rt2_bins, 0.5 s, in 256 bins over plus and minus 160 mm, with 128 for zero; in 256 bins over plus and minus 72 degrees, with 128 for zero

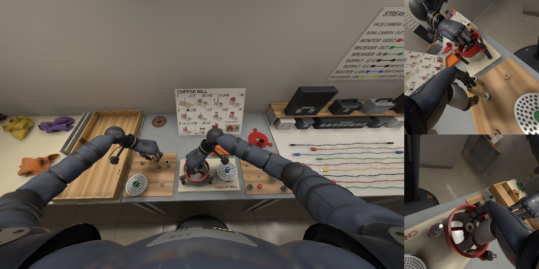R 387 29 957, 1 0 -100, -51 86 0, 21, tips 16 25 125, 24 61 125, 6 62 124, -10 42 56, -22 42 51. L 441 250 967, 0 0 -100, -2 100 0, 22, tips 15 -29 124, 23 -65 126, 6 -65 126, -10 -40 66, -22 -39 60. Base. Head 0 54. Camera 122 0 1624, 58 0 -81, 0 -100 0

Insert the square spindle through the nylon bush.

0 128 128 128 128 128 128 168 128 127 128 128 134 128 129 132 128 128 127 132 128 127 133 128 128 103 128 128 128 241 128 122 128 127 136 128 128 137 128 128 128 128 128 128 128 128 128 128 128 128
